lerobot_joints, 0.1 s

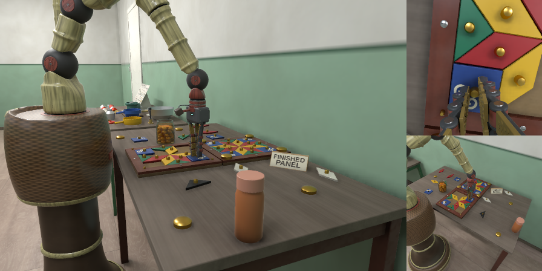R joints 12 24 36 90 0 30 -42, 568 -112 48, 0 0 -100, -50 87 0, 12. Torso joints 312. Base. Camera 524 -1207 371, 6 97 -23, 100 -6 0
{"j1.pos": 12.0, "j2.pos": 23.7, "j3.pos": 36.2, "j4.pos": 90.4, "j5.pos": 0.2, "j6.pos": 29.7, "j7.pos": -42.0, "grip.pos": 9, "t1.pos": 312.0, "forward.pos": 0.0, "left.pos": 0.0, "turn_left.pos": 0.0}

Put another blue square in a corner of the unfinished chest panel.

{"j1.pos": 11.8, "j2.pos": 23.9, "j3.pos": 36.5, "j4.pos": 90.4, "j5.pos": -0.3, "j6.pos": 28.9, "j7.pos": -41.4, "grip.pos": 17, "t1.pos": 312.0, "forward.pos": -0.1, "left.pos": 0.2, "turn_left.pos": 0.0}
